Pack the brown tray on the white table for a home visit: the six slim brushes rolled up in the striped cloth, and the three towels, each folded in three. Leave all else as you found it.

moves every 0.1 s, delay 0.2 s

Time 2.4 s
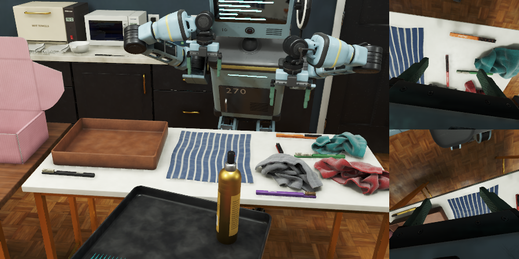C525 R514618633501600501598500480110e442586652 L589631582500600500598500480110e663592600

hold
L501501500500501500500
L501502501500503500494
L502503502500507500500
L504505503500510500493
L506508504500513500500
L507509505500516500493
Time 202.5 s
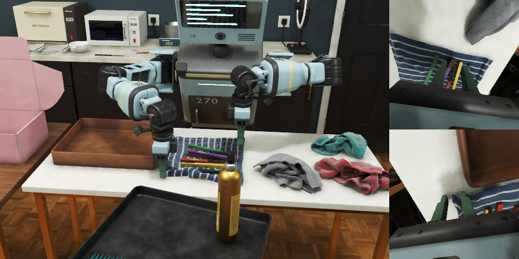C525 R479669522500600500510500599029e430608582 L542647542501600500489500401033e615594566

R500500500500500500497
hold
R500500500500500500497
hold
R500500500500500500497
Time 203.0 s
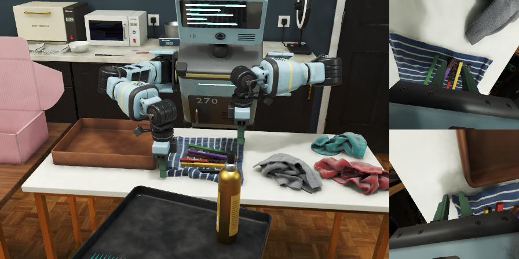C525 R479669522500600500510500599020e430608582 L542647542501600500489500401033e615594566

hold
R500500500500500500497
hold
R500500500500500500497
hold
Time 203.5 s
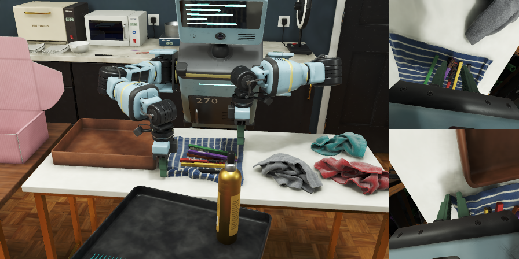C525 R479669522500600500510500599014e430608582 L542647542501600500489500401033e615594566

R500500500500500500497
hold
R500500500500500500497
hold
hold
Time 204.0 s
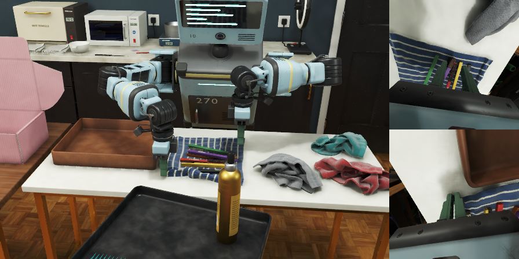C525 R479669522500600500510500599002e430608582 L542647542501600500489500401033e615594566

hold
hold
R500500500500500500507
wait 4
R500499500
R500497499
R500495499
R500494499
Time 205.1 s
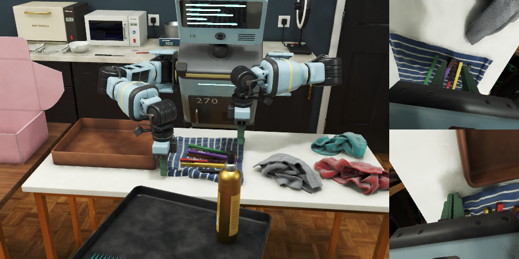C525 R479669522500600500510500599002e430608582 L542647542501600500489500401033e615594566

R500492498
R500490498
R500489498
R500489498
R500490499e502492501 Le499500500
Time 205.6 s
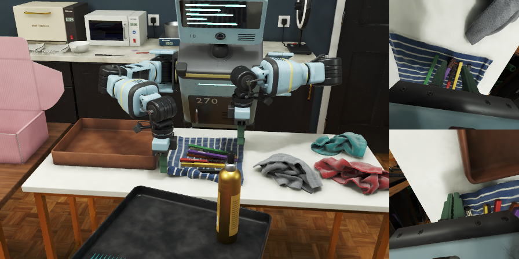C525 R479665521500600500510500599002e431607582 L542647542501600500489500401033e615594566

R500490500
R500490500
R500489500
R500489500
R501489499
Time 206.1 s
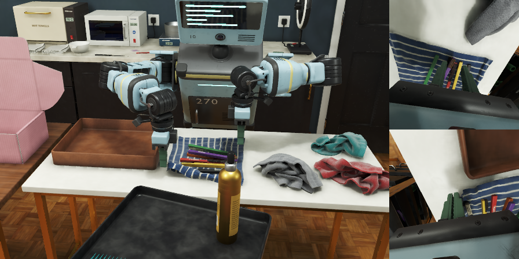C525 R479659521500600500510500599002e431603582 L542647542501600500489500401033e615594566

R501490500
R500490500
R500491500
R500493500
R500495500
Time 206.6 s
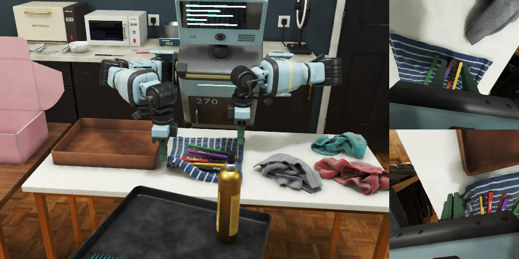C525 R479654520500600500510500599002e432601582 L542647542501600500489500401033e615594566

R500496500
hold
hold
hold
hold
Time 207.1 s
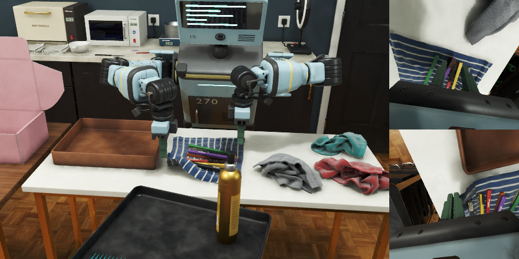C525 R479651520500600500510500599002e432600582 L542647542501600500489500401033e615594566

R500501499
R500502497
R500504495
R500505494
R499507492
R499508491
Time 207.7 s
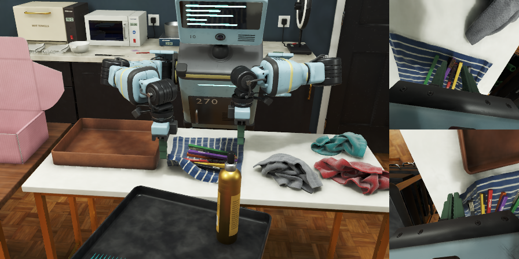C525 R479652519500600500510500599002e433601582 L542647542501600500489500401033e615594566

R499508491
R500508491
R500508491
R499509491
R499509491
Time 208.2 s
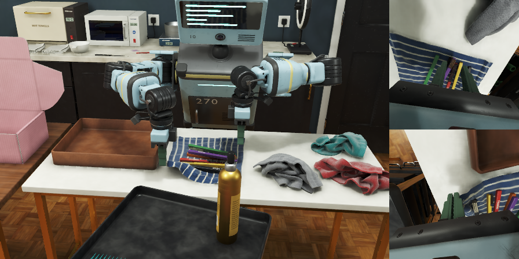C525 R479656515500600500510500599002e436603579 L542647542501600500489500401033e615594566

R500509492e507501497
R500510493
R500510493
R500512494
R499511494
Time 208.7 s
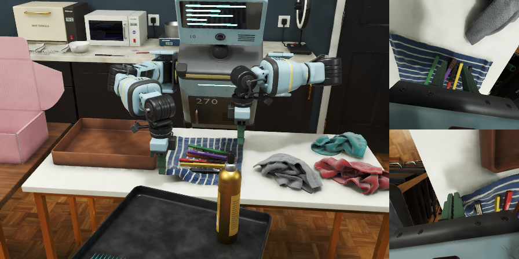C525 R478661510500600500510500599002e440606578 L542647542501600500489500401033e615594566

R499509495
R500507496
R500506497
R500504498
hold
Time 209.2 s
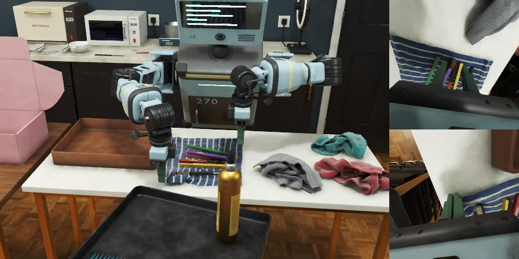C525 R478666508500600500510500599002e443609576 L542647542501600500489500401033e615594566

hold
hold
R500500500500500500522
hold
hold
hold
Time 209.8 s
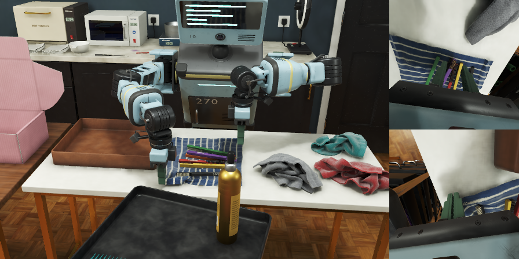C525 R478668507500600500510500599002e443610576 L542647542501600500489500401033e615594566

hold
hold
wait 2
R499498499
R499495499
R499491500
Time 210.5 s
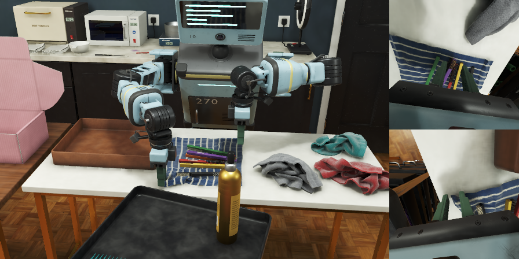C525 R478668507500600500510500599024e443610576 L542647542501600500489500401033e615594566

R499488502
R502486505
R507485508500500500503
R514485513
R520486519
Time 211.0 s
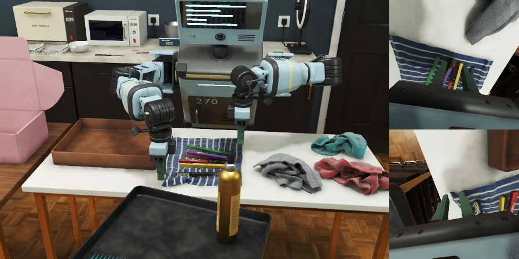C525 R479662508500600500510500599024e443607576 L542647542501600500489500401033e615594566

R526488523e498486504
R529488525
R530489526
R529489525500500500503
R525491522
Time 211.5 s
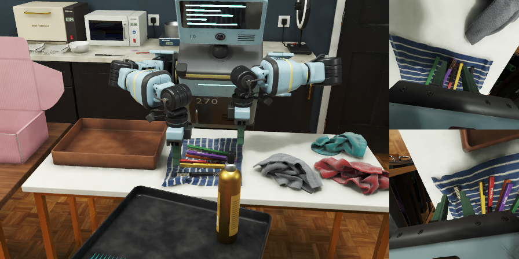C525 R491654519500600500510500599027e441601578 L542647542501600500489500401033e615594566

R521492518
R515495513
R510497508
R504499504
R501499501
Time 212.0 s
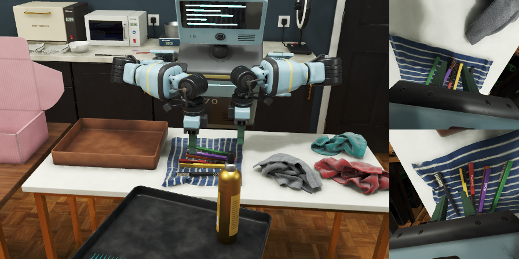C525 R503650529500600499510501599030e443598578 L542647542501600500489500401033e615594566

hold
hold
R502503498500499500500 L505500502
R504507495500497500500 L510500505
R507512492500495500500 L518500508
R509515490500493500503 L525500510e526499510
